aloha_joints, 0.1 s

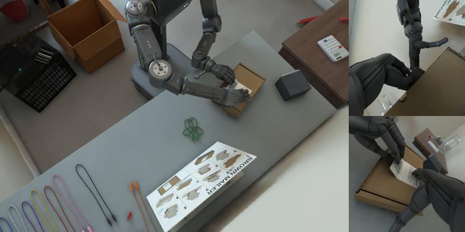R joints 87 31 -93 64 117 -64 -56, 611 -131 856, -1 -7 -100, 17 98 -7, 81, tips 12 -31 89, 18 110 90, 3 111 89, -11 111 87, -26 105 70. L joints 28 -2 -63 94 -67 -72 65, 547 -73 874, 85 18 -49, -51 7 -86, 0, tips 13 -36 103, 18 -46 105, 3 -45 105, -10 -43 101, -23 -44 92. Torso joints 621. Base. Camera 719 -668 1939, -22 25 -94, 72 69 1
[0.490, -0.029, -1.092, 1.643, -1.169, -1.264, 1.141, 0.00, 0.013, -0.036, 0.103, 0.018, -0.046, 0.105, 0.003, -0.045, 0.105, -0.010, -0.043, 0.101, -0.023, -0.044, 0.092, 1.526, 0.547, -1.628, 1.111, 2.035, -1.117, -0.969, 1.00, 0.012, -0.031, 0.089, 0.018, 0.110, 0.090, 0.003, 0.111, 0.089, -0.011, 0.111, 0.087, -0.026, 0.105, 0.070, 0.621, 0.000, 0.000, 0.000]

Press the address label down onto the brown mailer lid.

[0.500, -0.031, -1.095, 1.635, -1.189, -1.261, 1.155, 0.00, 0.013, -0.035, 0.103, 0.018, -0.047, 0.105, 0.003, -0.046, 0.104, -0.010, -0.045, 0.101, -0.023, -0.044, 0.092, 1.526, 0.537, -1.636, 1.101, 2.028, -1.123, -0.966, 1.00, 0.013, -0.031, 0.090, 0.018, 0.110, 0.090, 0.003, 0.111, 0.091, -0.011, 0.111, 0.087, -0.026, 0.106, 0.070, 0.621, 0.000, 0.000, 0.001]
